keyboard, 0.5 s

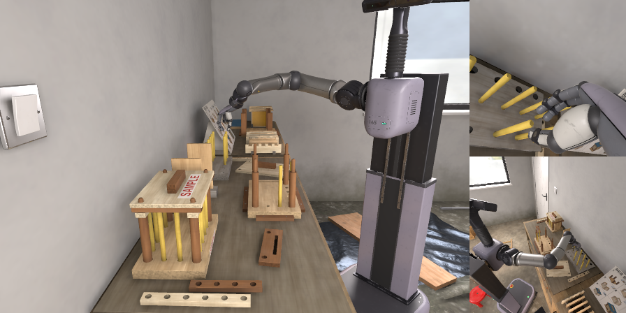R -49 265 1354, 0 100 0, -84 0 54, 19, tips 13 24 104, 20 55 106, 6 56 105, -8 34 55. Base. Camera 483, -1 28 96, 100 2 0

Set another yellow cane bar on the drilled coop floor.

> a2 f36 w3
